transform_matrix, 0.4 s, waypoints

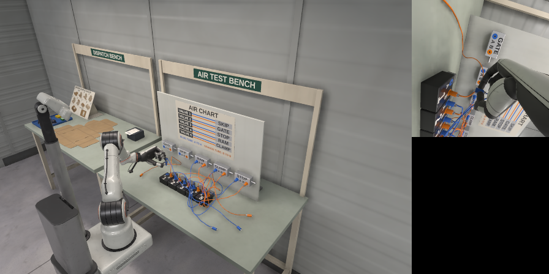R 656 285 990, 44 -83 -35, 89 44 8, 0, tips 23 52 154, 28 80 157, 9 64 89, -15 60 80, -31 59 72. Base. Camera -430 -1017 2063, 67 58 -46, 65 -76 -2
matrix: -0.086 0.894 0.440 0.656 0.351 0.440 -0.826 0.285 -0.932 0.084 -0.352 0.990; gripper: 0.000; thumb: 0.023 0.052 0.154; index: 0.028 0.080 0.157; middle: 0.009 0.064 0.089; ring: -0.015 0.060 0.080; little: -0.031 0.059 0.072
base: 0.000 0.000 0.000

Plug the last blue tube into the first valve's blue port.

matrix: -0.077 0.893 0.443 0.656 0.328 0.442 -0.835 0.283 -0.941 0.082 -0.327 0.963; thumb: 0.028 0.072 0.143; index: 0.030 0.060 0.145; ring: -0.014 0.060 0.079; little: -0.030 0.059 0.072
